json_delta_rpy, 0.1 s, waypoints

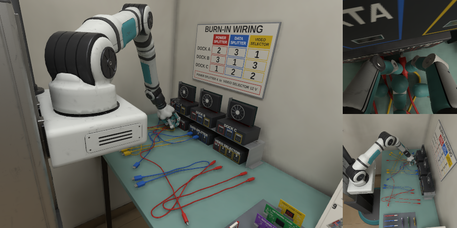R 610 379 818, 52 -10 -85, -79 -45 -43, 20, tips 0 -5 140, 18 4 141, 16 22 108, 12 -17 93, -25 -8 108. Base. Camera -40 -470 1305, 55 75 -36, 82 -58 6

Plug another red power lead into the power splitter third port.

{"arm": {"position": {"x": 2.7, "y": 0.3, "z": 1.1}, "rotation": {"roll": 0.0, "pitch": -0.1, "yaw": 0.0}, "thumb": {"thumb_x": 0.0, "thumb_y": 8.5, "thumb_z": -6.6}, "index": {"index_x": -15.1, "index_y": -10.4, "index_z": -6.0}, "middle": {"middle_x": -0.1, "middle_y": -0.1, "middle_z": -0.1}, "ring": {"ring_x": 0.0, "ring_y": -0.1, "ring_z": -0.2}, "little": {"little_x": -0.3, "little_y": -0.7, "little_z": 0.7}}, "base": {"forward": -0.1, "left": -0.1, "turn_left": 0.0}}
